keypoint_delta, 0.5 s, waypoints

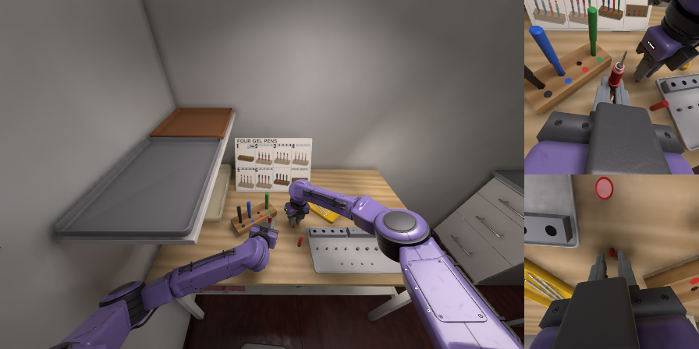R 148 689 467, 0 100 -1, -97 0 -26, 22. L 32 621 409, 28 50 82, 95 0 -32, 11. Base. Camera 1492, 0 65 76, 100 0 0

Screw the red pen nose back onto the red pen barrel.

R500529500501500501501500501 L500500500490500503511500496 B500500500
